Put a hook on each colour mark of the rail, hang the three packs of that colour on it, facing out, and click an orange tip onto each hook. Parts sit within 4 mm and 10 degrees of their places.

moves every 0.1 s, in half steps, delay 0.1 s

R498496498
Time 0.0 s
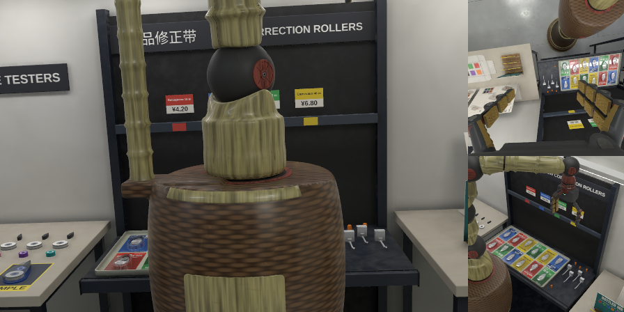C509 R589463590500600500401500514132e513390518

R496498498
R496504498e502508502
R496514498e502518502
R499522496e504526502
R498528498e504534502
R498536498e502540502
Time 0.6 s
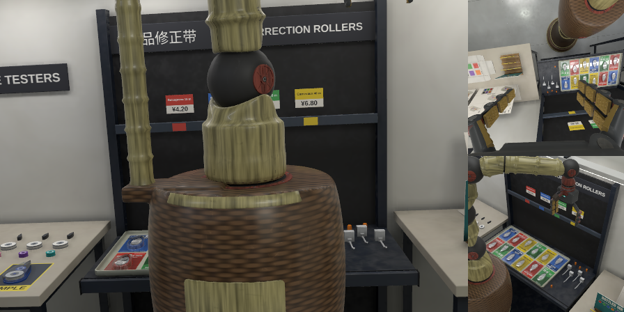C509 R589466590500600500401500514132e513393518

R496544498e502544502
R496548498e502544502
R496550498e502544502
R498544498e504544502
R498540498e502544502
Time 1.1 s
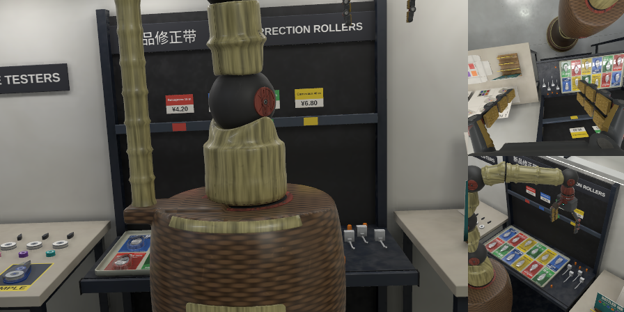C509 R589478590499600500401500514132e513404518

R498538498e502544502
R496540498e502544502
R498540498e502544502
R498540498e502544502
R498542498e502544502
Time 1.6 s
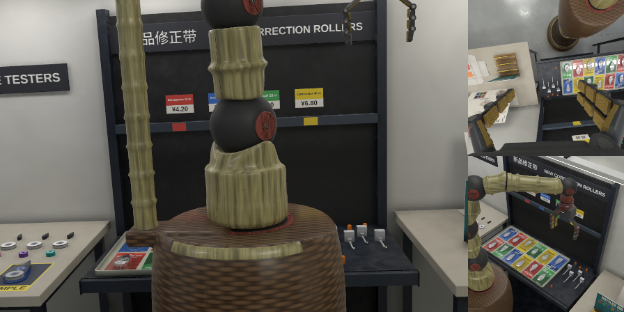C509 R589490590500600500401500514132e513415518

R498540498e502544502
R496538498e502544502
R496540498e502544502
R498540498e502544502
R498540498e502544502
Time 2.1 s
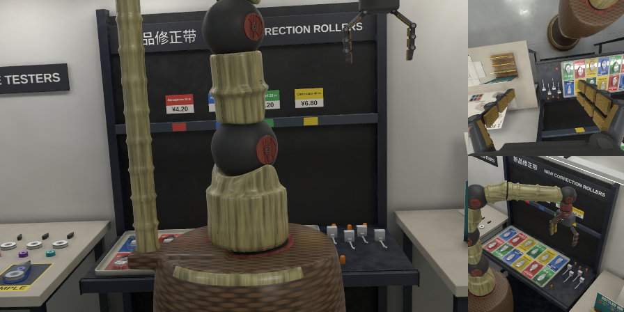C509 R589501590500600500401500514132e513426518

R498538498e502544502
R498540498e502544502
R498540498e502544502
R498538498e502544502
R496540498e502544502
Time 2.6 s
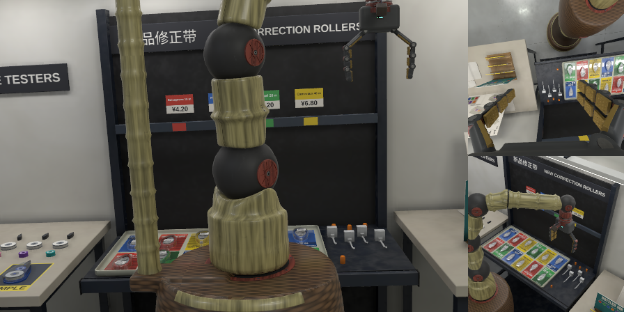C509 R589512590500600500401500514132e513437518

R496542498e502544502
R498540498e502544502
R498538498e502544502
R498538498e502544502
R498542498e502544502
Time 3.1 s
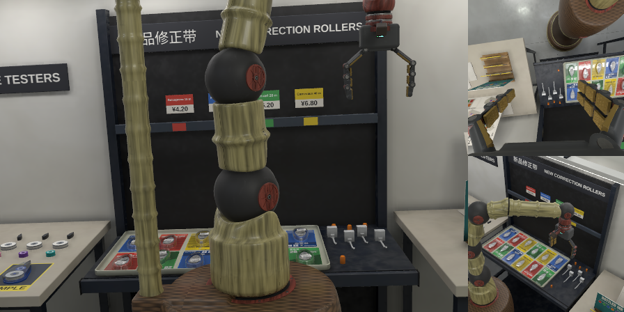C509 R589523590500600500401500514132e513448518

R498540498e502544502
R498542498e502544502
R498538498e502544502
R496540498e502544502
R498540498e502544502
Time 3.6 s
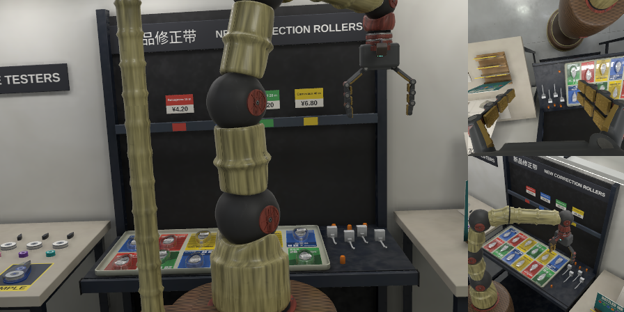C509 R589534590499600500401500514132e513460518

R498538498e502544502
R498532498e502542502
R498524498e502538502
R498514498e502526502
R498506498
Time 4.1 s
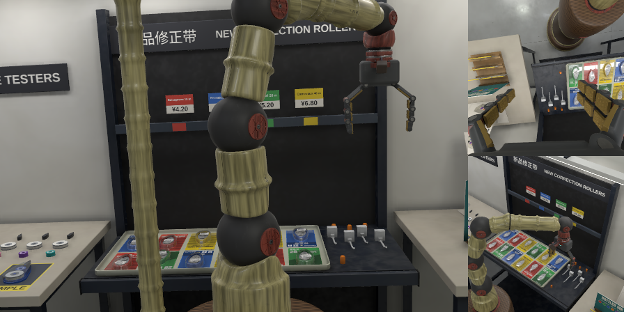C509 R589544590500600500401500514132e513470518

hold
hold
hold
R496498500500500500460
R493508509504498499460
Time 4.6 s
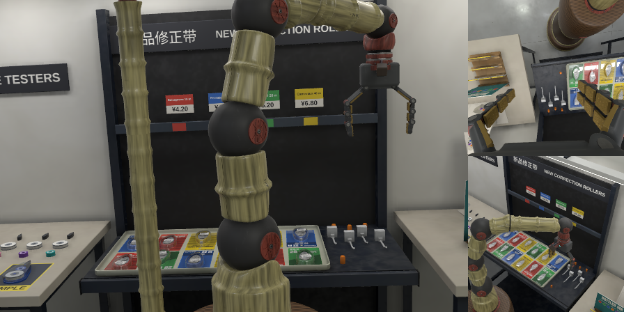C509 R589545590500600500401500514132e513472518

R489520525506496499460
R482540546510494499500
R477558568512494498460
R471574585512494498460
R468580595514494498460
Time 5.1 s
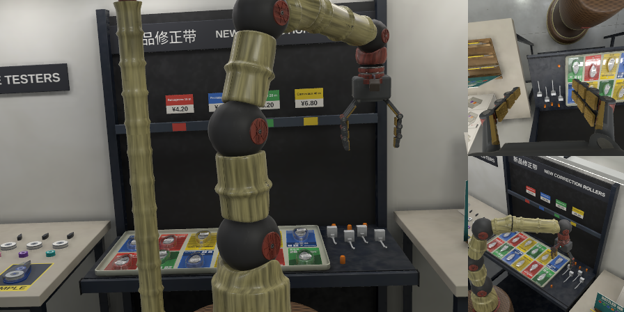C509 R586555601501600506400500510109e513472520

R468584599514496500460
R468586599514496500460
R468588599514496500461
R468588597514498500500
R468588597514498500500
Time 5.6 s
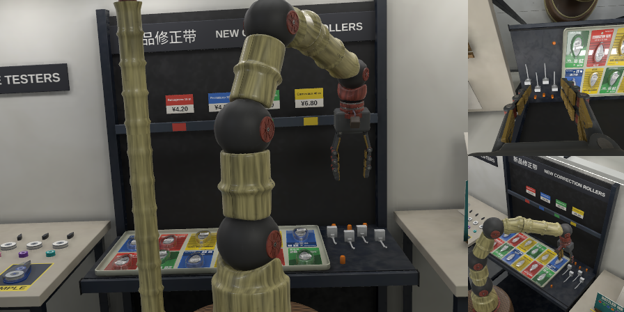C509 R578578627501599516400500506064e519476531

R470590593512498498500
R473588585510500499500
R477582574510500499500
R483572556
R489560541506500499500
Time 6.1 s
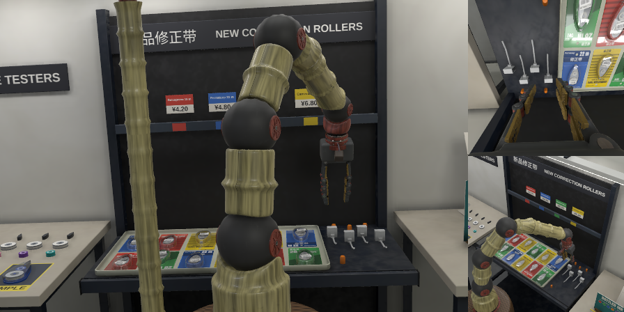C509 R571600648501597524400500505048e525483548

R493544525
R496530514504500500500
R497516506
R500508500
hold
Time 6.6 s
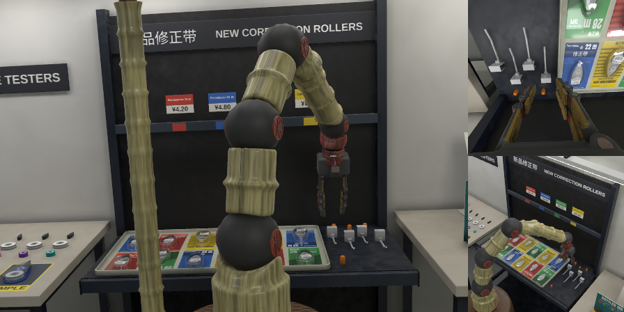C509 R570610654501597526400500506048e527488555

hold
R498498500
hold
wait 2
R499496496
R499494496
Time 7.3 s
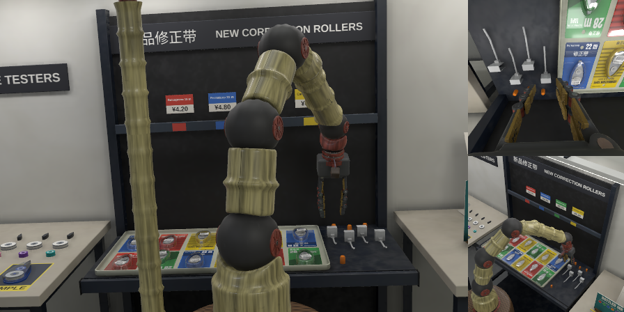C509 R570610654501597526400500506048e527488556

hold
hold
hold
R500510504
R501526510
R500542514
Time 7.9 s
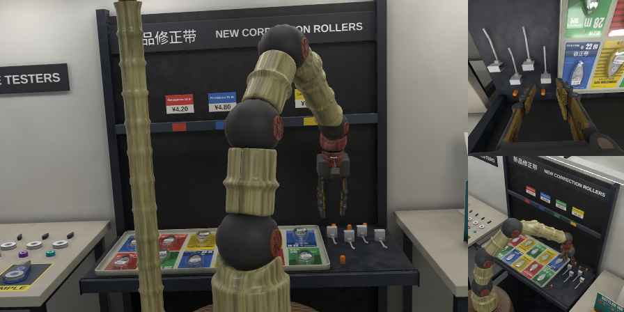C509 R570612654501597526400500506048e527488556

R501546512
R499538506
R500526500
R500514498
R499508496500498498475
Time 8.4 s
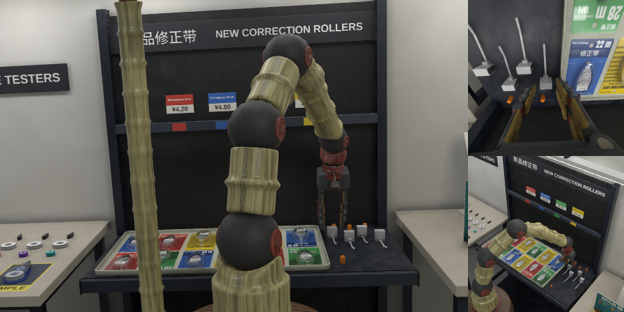C509 R570622656501597526400500506048e530493561

R498502498
R498498500500500500500
hold
hold
hold
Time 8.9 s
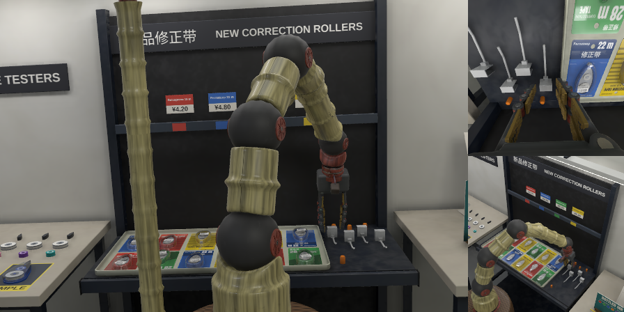C509 R570623656501597526400500505044e530494562

hold
hold
hold
hold
R498494498500500500493
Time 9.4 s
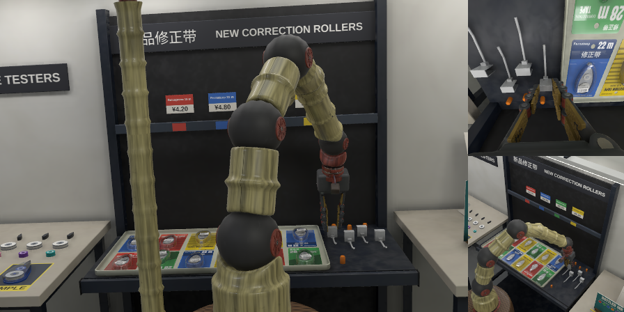C509 R570623656501597526400500505029e530494562

R499480496
R495460491
R482428484500498500500
R463404477500496502500
R436388480500496502500
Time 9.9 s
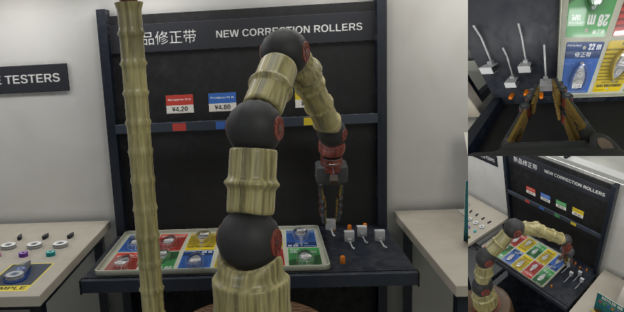C509 R568613654501597526400500504029e528490558

R415386485498496502500
R400388498498496502500
R393392505498496504500
R390396510498496504500
R387398514
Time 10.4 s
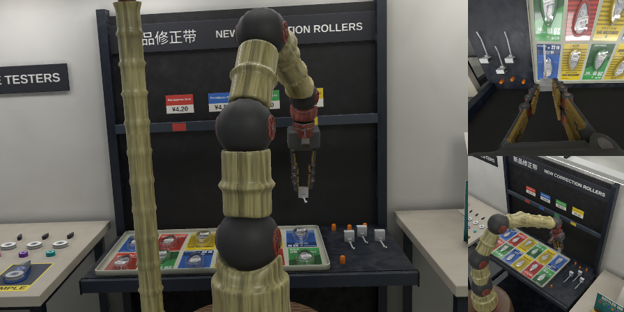C509 R545586653499597525400499501029e515480543

R387402518
R385406520498498502500
R384404524
R384408524
R384408526
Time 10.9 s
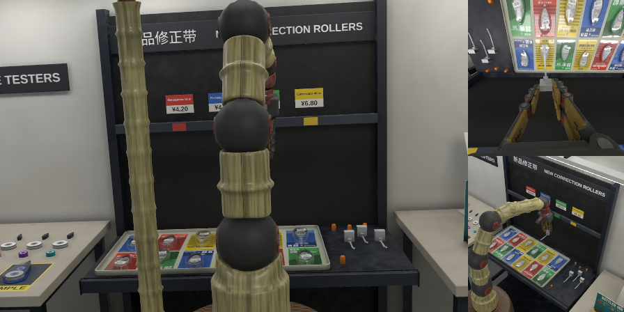C509 R516562658499597524400499500029e506476538

R384410528
R381412530500500500500
R383416532
R381416534502502500500
R383420534
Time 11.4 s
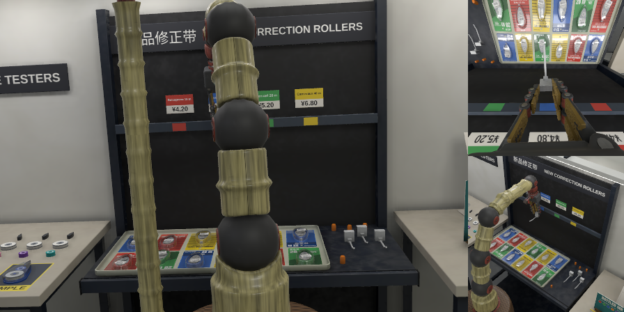C509 R486540666500597523400500500029e499476543

R387426536502502500500
R393436537502504500500
R406454539
R425472537504504500500
R454492533
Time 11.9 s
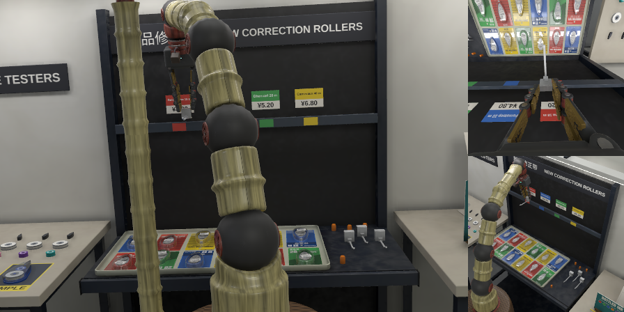C509 R458525675502597524400501503029e488482559

R475504523504502502500
R492510515502502502500
R499506506
R502502502
hold
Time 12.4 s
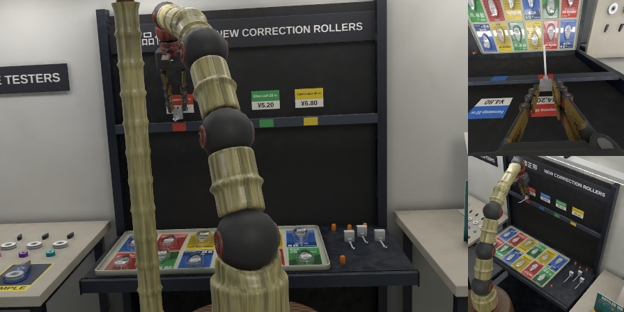C509 R453527681502597526400500505029e484487566

hold
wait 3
R505496495
hold
R505496495
hold
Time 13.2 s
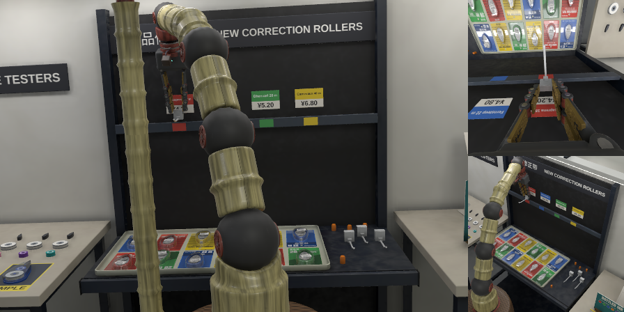C509 R453527681502597526400500505029e484487565

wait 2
R501500504
R501502508
R501510506
R502514500
R502516496
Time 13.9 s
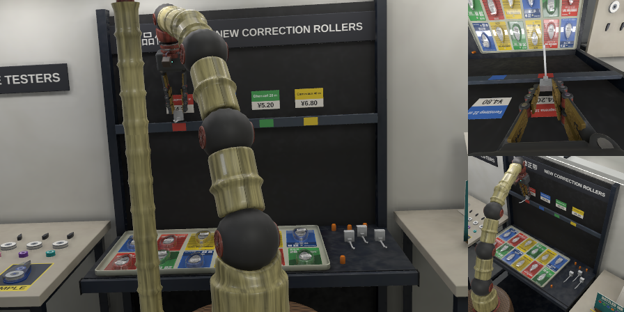C509 R453528682502597526400500505029e483488567

R502516496
R502522496
R502522498
R502514496
R502508496500500500513
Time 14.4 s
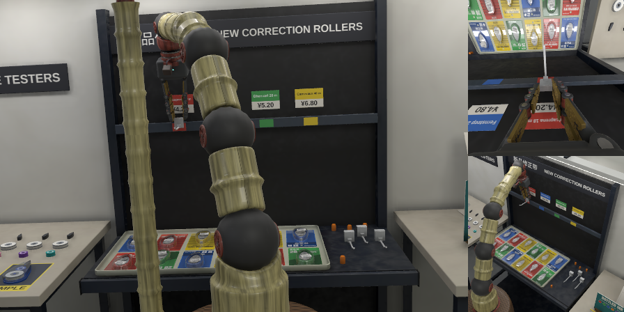C509 R453534682502597526400500505029e484487565

hold
hold
hold
hold
hold
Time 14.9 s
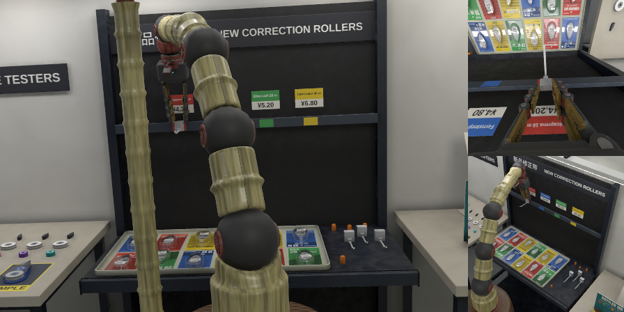C509 R453536682502597526400500505033e484487565

R502498498
hold
R502494496500500500506
R501480492
R504470484
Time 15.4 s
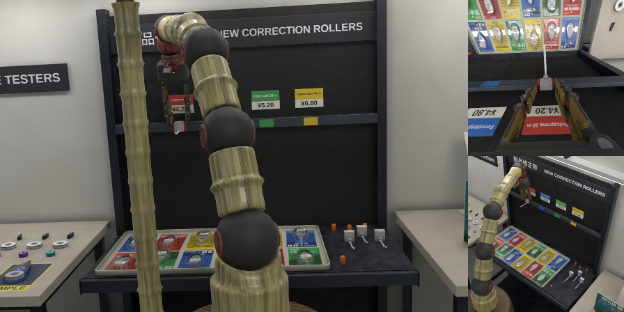C509 R453536682502597525400501505045e484487565

R516474470500498500500
R536488456498496502500
R565508446498496502500
R592526443498496502500
R610544441498496500500
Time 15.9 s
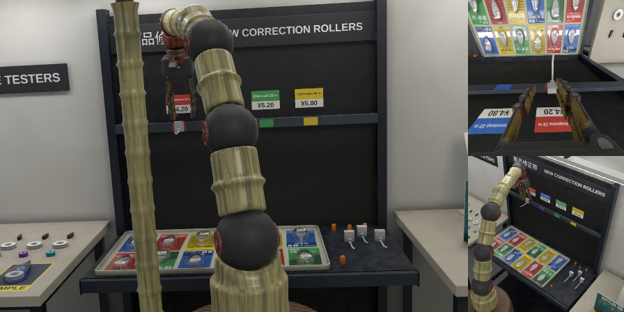C509 R459533675501597525400500503048e489482557

R618552444498496502500
R619558448498496502500
R619558450
R619560452
R619560454
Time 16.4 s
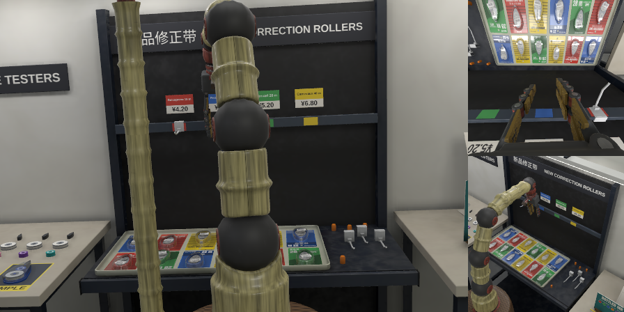C509 R489547661498597524400498500048e500476540

R620564457
R620564459500500500500
R620566461
R620566462
R619566464500502498500
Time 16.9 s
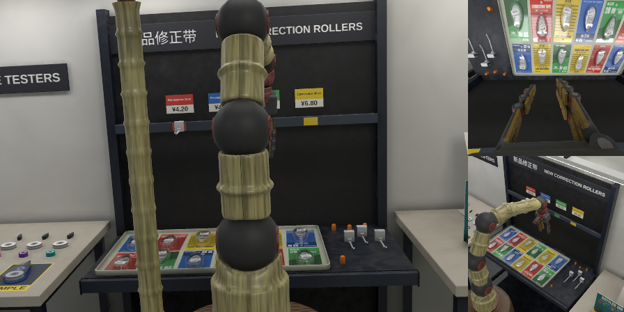C509 R519564651497597524400497500048e506475532

R619568464502504498500
R619570466
R619572470500504496500
R618574476500504496500
R615576480500504496500
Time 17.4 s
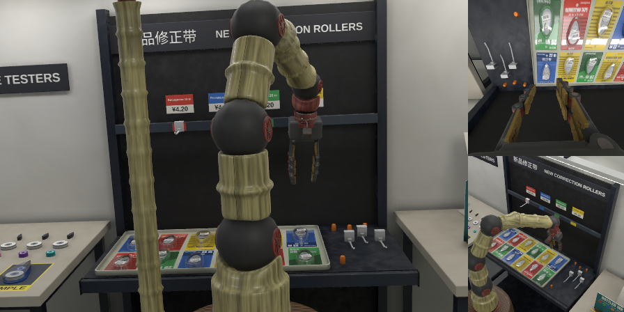C509 R550582643498597525400497502048e514477535

R609576483500504496500
R596572490503504494500
R575566497
R554556503500504496500
R535542508
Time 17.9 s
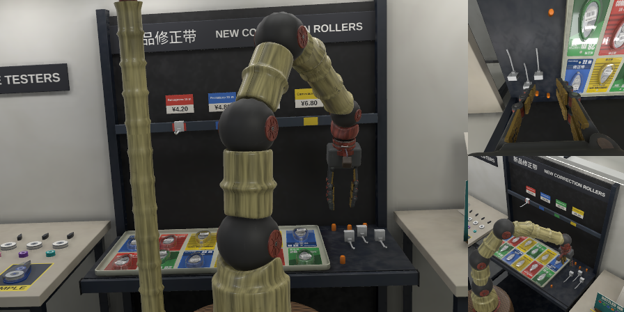C509 R576602639500597526400499504048e526483544

R519530510
R505518505
R500508504
hold
hold
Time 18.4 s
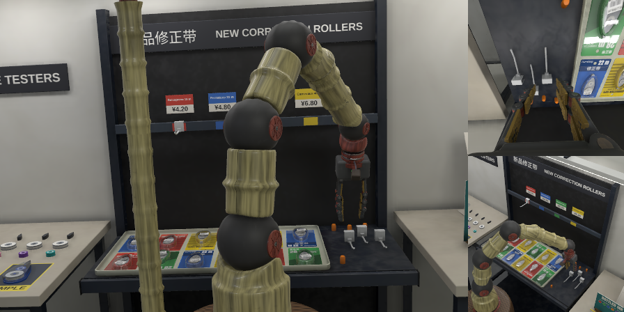C509 R581610641501597526400500506048e530487549

hold
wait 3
R496496500
hold
R496496500
hold
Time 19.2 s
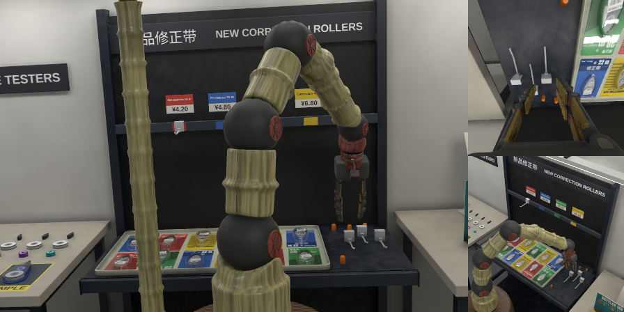C509 R581610642501597526400500506048e530487549

hold
R498510504
R499526512
R498542514500498500500
R499544512
R498538504
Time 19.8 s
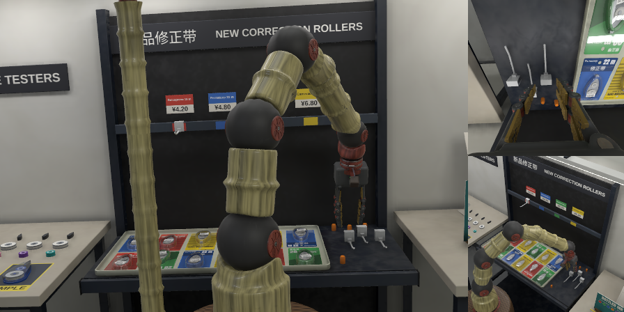C509 R581617644501597526400500505048e532489553

R498526500
R498514498
R498508498500500500474
hold
hold
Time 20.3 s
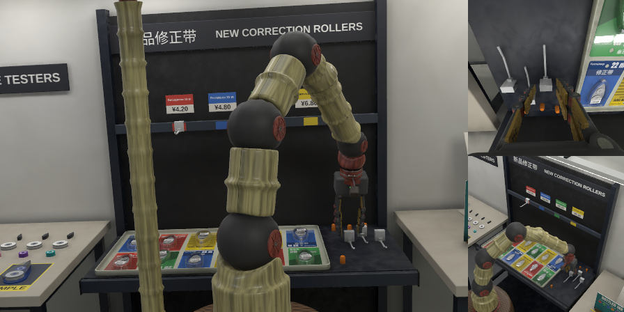C509 R581623645501597526400500505048e534492556

hold
hold
hold
hold
hold
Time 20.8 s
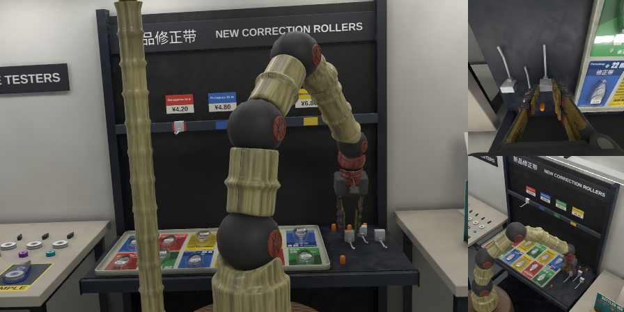C509 R581623645501597526400500505030e534492556

hold
hold
R498494498
R498478498
R494458497
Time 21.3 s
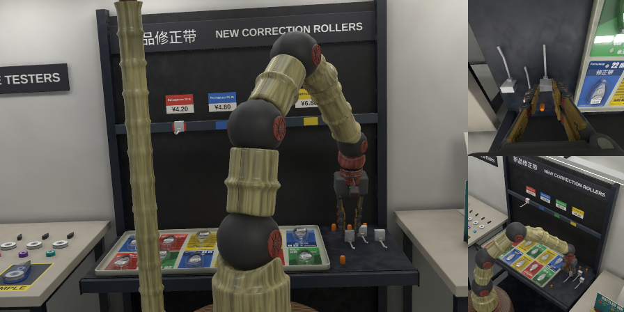C509 R581623644501597526400500505029e534492556

R482426498
R466400500500498502500
R445382507500496502500
R428378515500496502500
R413380521500496502500
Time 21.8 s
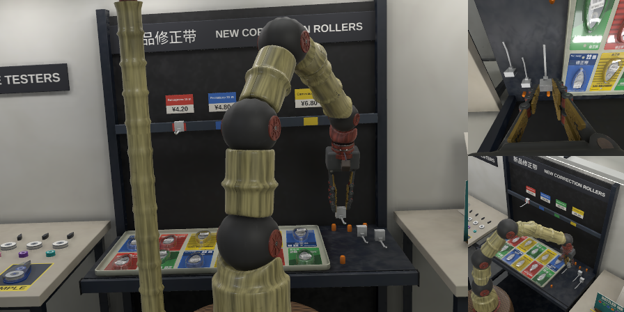C509 R573601645500597526400499503029e526485548

R406384525500496504500
R404388526
R402392530500496504500
R400394530
R397396532498498502500
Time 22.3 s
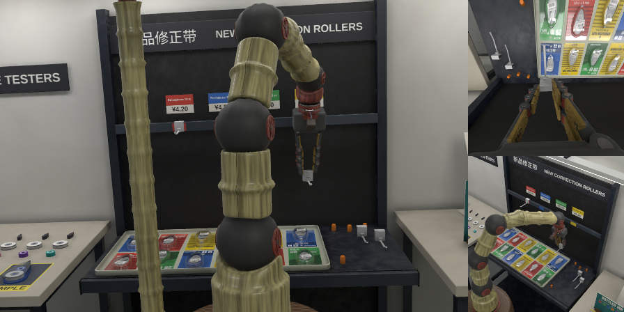C509 R549573652498597526400498500029e515478540

R395396531
R395398533
R395400535
R395404537500500500500
R394406539500502500500
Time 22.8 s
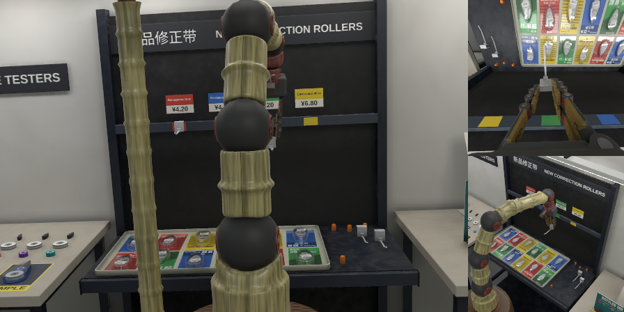C509 R522547661499597524400499500029e508476539

R394408541
R398414544502502500500
R404426544502504500500
R418448544502504500500
R434468544502504500500
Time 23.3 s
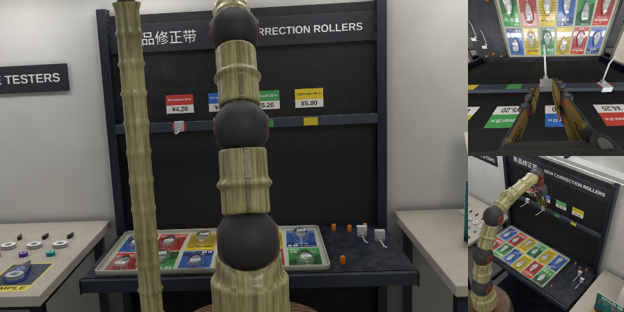C509 R495527672501597524400500503029e501478550

R459490537
R478504528504502500500
R496508516
R501506506
R502502500
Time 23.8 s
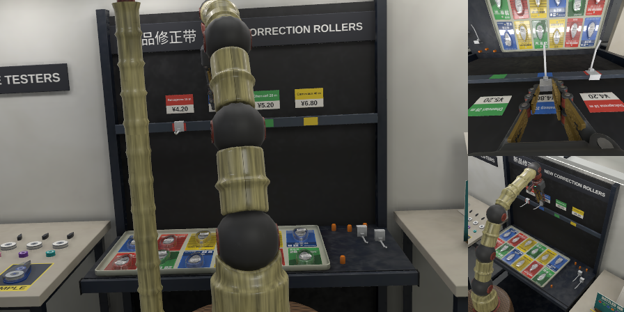C509 R487526680502597526400500505029e497482559

hold
hold
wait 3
R504496497
R507496495
hold
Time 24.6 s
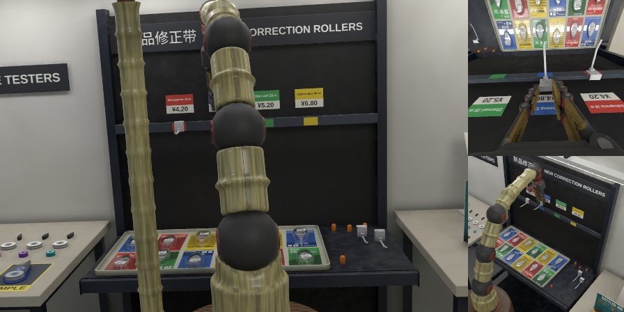C509 R487527680502597526400500505029e497482559

hold
hold
R502504498498500500500
R502510498
R502514498
R502514496500500502500
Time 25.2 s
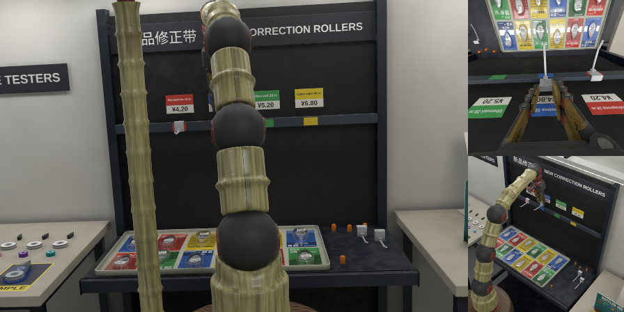C509 R488528680502597525400501505029e497482560

R502516496
R502520496
R502522498
R500518498
R500512496
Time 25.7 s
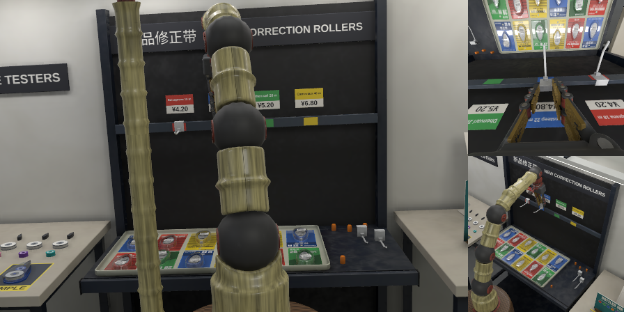C509 R488534680501597525400500505029e498482559

R502508496500500500513
hold
hold
hold
hold
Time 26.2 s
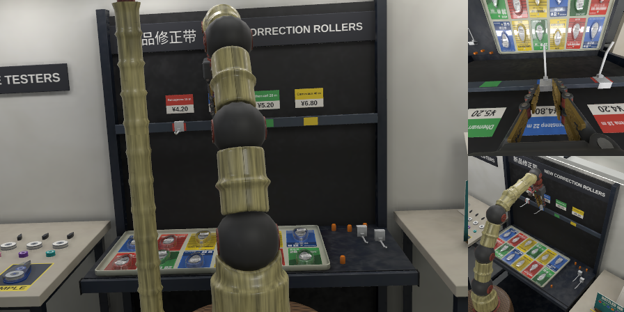C509 R488536680501597525400500505030e498482558

hold
R500494496500500500506
R501482492
R504470486
R516470472
